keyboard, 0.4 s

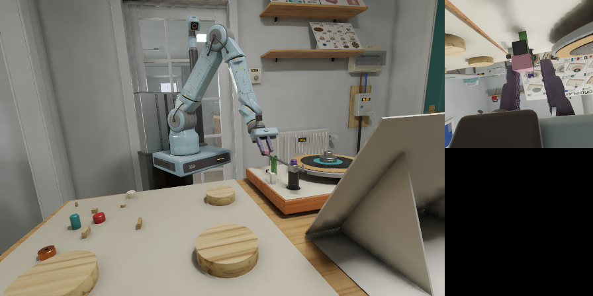R 146 159 751, 14 73 -67, 98 1 22, 25. Base. Camera 287, -1 19 98, 100 5 0

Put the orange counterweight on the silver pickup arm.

> a1 f1
